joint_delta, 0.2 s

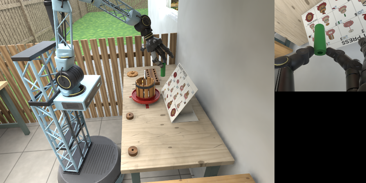R joints 7 7 30 118 -37 40 -17, 655 141 383, 46 -16 -87, 41 91 5, 24, tips 0 -25 175, 30 95 176, 0 22 177, -30 96 176. Torso joints 508. Base. Camera 641 -891 829, -14 83 -54, 99 12 -6

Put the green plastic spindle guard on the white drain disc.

R443485520509488564619485t500513495i500500500m500479492r500500500 B500500500
